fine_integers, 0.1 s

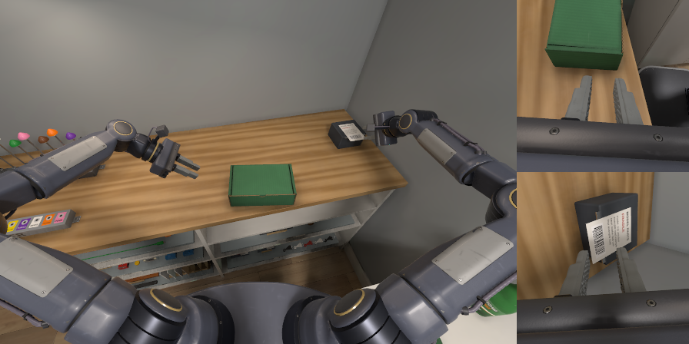R 681 -424 157, 68 11 -72, 71 14 69, 30. L 478 208 163, 1 -74 -67, -100 -1 0, 24. Base. Head 0 50. Camera 50 0 673, 64 0 -77, 0 -100 0
68120,-42408,15721,16110,19508,7657,3000,47774,20809,16259,17339,-17200,7729,2400,0,0,0,15,8743

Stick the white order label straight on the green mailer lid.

69632,-45329,16081,15872,19326,7482,3000,47796,20764,16259,17331,-17196,7729,2400,8,5,2,11,8743
